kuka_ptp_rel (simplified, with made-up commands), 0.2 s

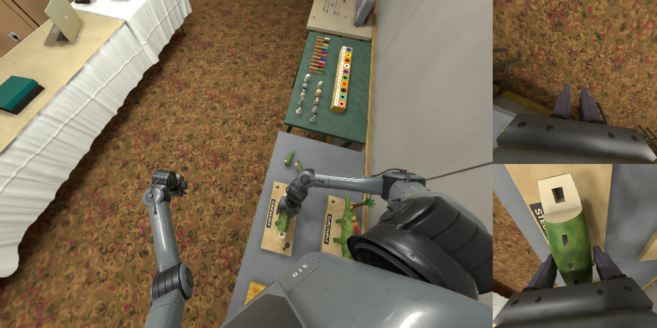R joints -7 50 -42 102 -60 -31 -27, 152 -239 96, -23 26 -94, -75 -66 0, 68. L joints 22 -2 -9 66 -33 -87 -78, 530 133 171, 0 0 -100, 87 -50 0, 20. Torso joints 706. Base. Camera 206 -31 995, 30 -20 -93, -56 -83 0

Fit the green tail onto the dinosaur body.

R: PTP_REL {A1 -0.19, A2 1.32, A3 0.63, A4 2.94, A5 -1.59, A6 -0.08, A7 2.59}
